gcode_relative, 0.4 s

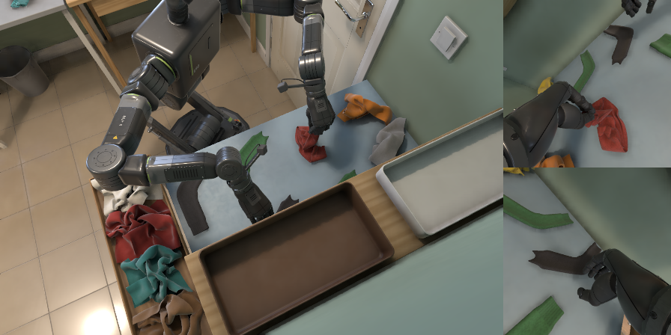R 543 -389 107, 0 0 -100, 94 -35 0, 30, tips 15 24 124, 21 70 125, 4 69 125, -12 70 122, -27 72 109. L 573 -60 115, 0 0 -100, -76 65 0, 0, tips 16 -41 125, 23 -49 125, 8 -51 127, -12 -47 121, -28 -49 109. Base. Camera 668 -619 1043, -21 34 -92, 88 47 -3

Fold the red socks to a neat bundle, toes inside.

T1 G91 G1 X0.0 Y0.0 Z0.0 A0.0 B0.0 C0.0 S30.1
T2 G91 G1 X-0.8 Y-1.4 Z-0.5 A0.0 B0.1 C13.0 S0.0
